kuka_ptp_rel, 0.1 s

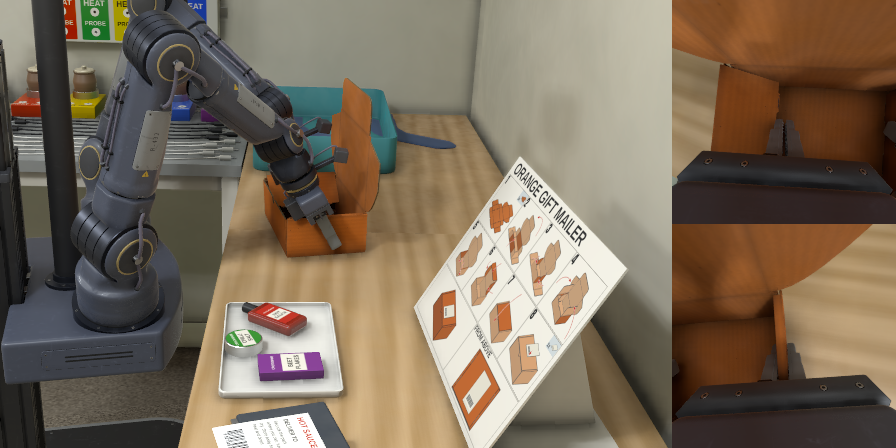R joints -32 17 -10 120 -50 32 57, 453 -116 28, 47 1 -88, 2 -100 0, 9. L joints -51 28 -15 109 -41 49 61, 440 41 43, 40 15 -91, 2 -99 -15, 3. Torso joints 342. Base. Camera 84 -1623 677, 22 90 -37, 97 -23 3

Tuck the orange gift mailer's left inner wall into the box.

R: GRIP(0.4)
L: PTP_REL {A1 -0.97, A2 -1.03, A3 -1.60, A4 2.58, A5 -3.40, A6 -3.24, A7 3.17}
L: GRIP(6.9)
